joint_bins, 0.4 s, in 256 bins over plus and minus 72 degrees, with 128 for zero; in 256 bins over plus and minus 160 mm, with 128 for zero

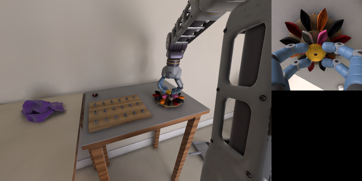R joints 22 12 103 0 64 -66, 765 -180 56, 1 -1 -100, 71 70 0, 25, tips 18 -23 130, 18 18 131, -18 17 130, -18 -21 131. Torso joints 125. Base. Head -19 28. Camera 327 160 344, 83 -29 -47, -33 -94 0

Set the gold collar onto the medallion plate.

128 128 129 128 126 128 19 128 128 128 128 128 128 128 128 128 128 128 128 128 128 128 128 128 128
